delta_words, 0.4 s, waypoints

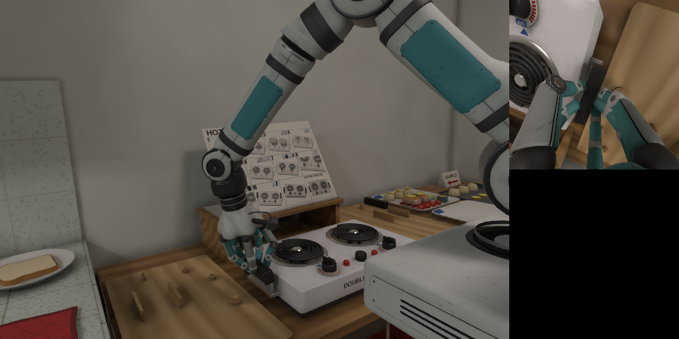R -23 353 735, 20 97 10, -98 19 12, 17, tips 0 -32 147, 13 -1 150, 4 5 145, -4 11 149, -29 -11 146. Base. Camera 446, -1 18 98, 100 5 0

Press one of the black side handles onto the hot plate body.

R right 5 down 5 away 2 tipaway 1 ccw 1 tipright 2 close 15t500515494i478500488m490487489r512479485l517513492 B500500500
